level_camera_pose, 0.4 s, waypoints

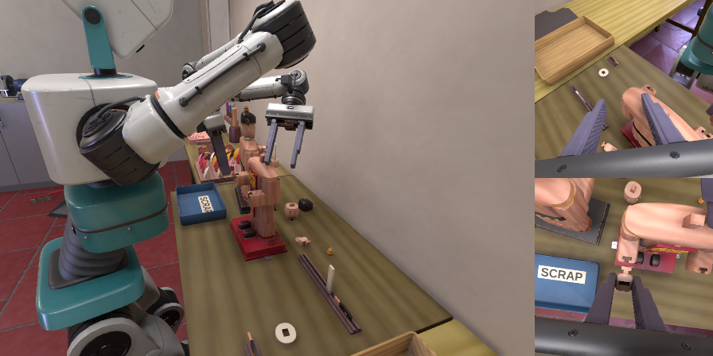R -119 302 743, 19 98 7, 35 0 -94, 26. L 38 255 680, -20 68 -70, -96 -1 26, 57. Base. Camera 518, 1 41 91, 100 -1 0
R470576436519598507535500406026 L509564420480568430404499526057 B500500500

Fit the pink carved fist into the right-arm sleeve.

R471576436519598507535500406000 L510566420481570431404500527057
